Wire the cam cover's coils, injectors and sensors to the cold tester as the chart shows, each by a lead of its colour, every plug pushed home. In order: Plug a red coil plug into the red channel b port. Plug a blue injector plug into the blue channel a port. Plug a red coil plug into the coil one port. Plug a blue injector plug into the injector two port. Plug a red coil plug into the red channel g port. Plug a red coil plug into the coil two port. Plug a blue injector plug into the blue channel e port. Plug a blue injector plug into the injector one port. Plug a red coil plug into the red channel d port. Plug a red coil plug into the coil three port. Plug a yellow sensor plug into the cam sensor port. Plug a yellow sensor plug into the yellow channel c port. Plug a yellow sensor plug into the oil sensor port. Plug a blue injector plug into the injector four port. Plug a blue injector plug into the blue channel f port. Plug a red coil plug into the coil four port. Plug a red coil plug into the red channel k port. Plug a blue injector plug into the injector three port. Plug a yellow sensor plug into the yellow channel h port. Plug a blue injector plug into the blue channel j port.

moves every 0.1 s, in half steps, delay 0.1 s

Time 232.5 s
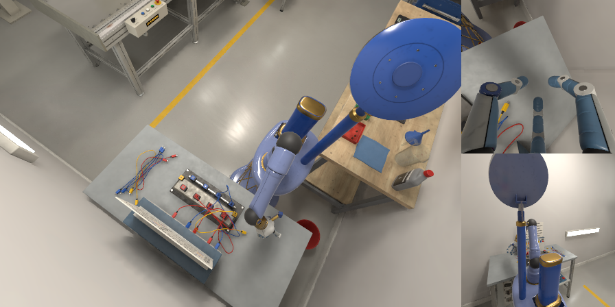C567 R574777262550585481489484402039t500472647i524514647m476514647e571682337

R462522502530548500500
R464524502528550500500
R464524502528550500500
R466524502528550500500
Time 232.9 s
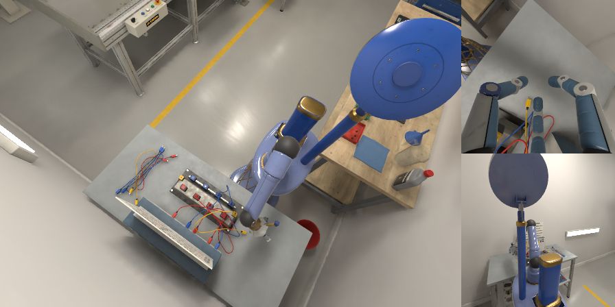C567 R566782262544588484454506412039t500472647i524514647m476514647e569684333

R464526502526550500500
R466526500526550502500
R466528500526550502500
R468530502524552502500
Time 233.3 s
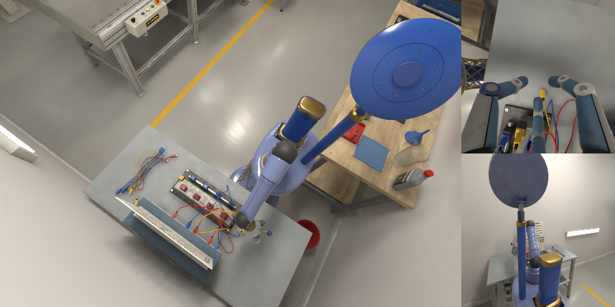C567 R558788262538592487425522438039t500472647i524514647m476514647e568686329

R468530502522552504500
R472532500522552504500
R474534500522554504500
R476534500520552504500
